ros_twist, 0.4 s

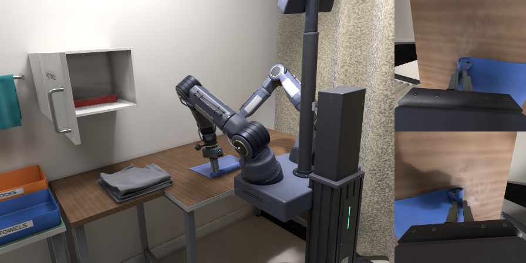R 430 -114 33, -24 -2 -97, -97 -5 24, 12. L 418 108 34, -23 -1 -97, 97 6 -23, 8. Base. Camera -726 942 665, 81 -52 -28, -55 -83 -6

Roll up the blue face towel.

right_twist: {linear: {x: -0.006, y: 0.000, z: 0.013}, angular: {x: -0.04, y: 0.62, z: 0.00}}
right_gripper: {position: 0.009}
left_twist: {linear: {x: -0.004, y: 0.000, z: 0.012}, angular: {x: -0.03, y: 0.64, z: 0.00}}
left_gripper: {position: 0.008}
cmd_vel: {linear: {x: 0.000, y: 0.000}, angular: {z: 0.000}}
